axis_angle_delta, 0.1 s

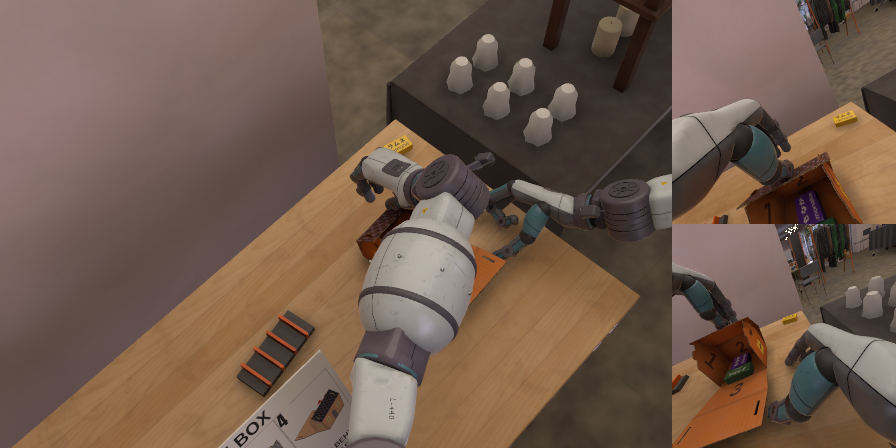R 654 -397 20, 47 66 -58, 81 -58 -1, 49, tips 21 11 153, 21 105 155, 9 54 93. L 835 -328 115, 19 -4 -98, -96 19 -20, 15, tips 21 -40 153, 30 -76 154, 6 -76 155. Base. Camera 478 259 1192, 32 -40 -86, -85 -51 -8

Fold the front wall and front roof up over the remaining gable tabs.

right position: 0.2 1.4 0.8; rotation: -0.58 0.55 -0.60 0.1; gripper: 4.9; thumb: 0.0 0.0 0.0; index: 0.0 0.0 0.0; middle: 0.0 0.0 0.0
left position: 0.0 0.1 0.0; gripper: 1.6; thumb: 0.0 0.0 0.0; index: 0.0 -0.1 0.0
base: 0.0 0.0 0.0
